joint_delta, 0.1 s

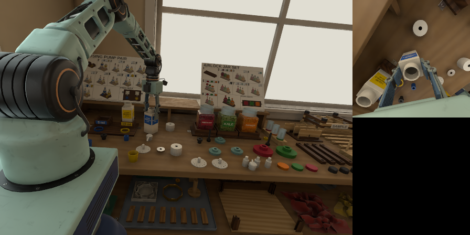R joints 0 54 -20 70 19 59 12, 637 -124 968, -1 -1 -100, -56 -83 1, 55. Torso joints 443. Base. Camera -255 -218 1289, 94 -4 -35, -2 -100 8

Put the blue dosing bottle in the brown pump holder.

R498476498491490531494491 B500500500
